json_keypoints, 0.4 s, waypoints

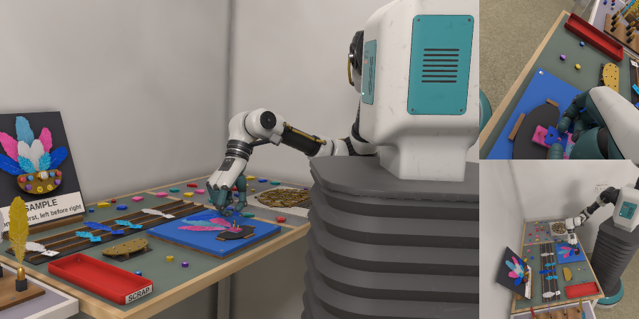R 314 -235 57, -16 -2 -99, 61 78 -11, 7, tips 17 31 107, 18 61 109, 7 44 67, -10 42 59, -21 41 54. Base. Camera 280 866 391, 2 -98 -18, -100 -3 4
{"arm": {"points": [332.6, -233.6, 175.3, 305.5, -246.2, 58.3, 322.1, -224.8, 55.3], "thumb": [17.5, 30.6, 107.0], "index": [18.2, 61.5, 108.6], "middle": [6.5, 44.2, 66.5], "ring": [-10.3, 42.2, 59.3], "little": [-21.4, 40.8, 53.7]}, "base": [0.0, 0.0, 0.000]}

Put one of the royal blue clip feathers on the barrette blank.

{"arm": {"points": [328.8, -224.9, 168.0, 302.8, -234.8, 50.8, 314.5, -218.8, 48.6], "thumb": [17.5, 33.6, 105.0], "index": [18.2, 58.4, 107.6], "middle": [6.5, 44.2, 66.4], "ring": [-10.4, 42.2, 59.1], "little": [-20.8, 40.8, 53.8]}}
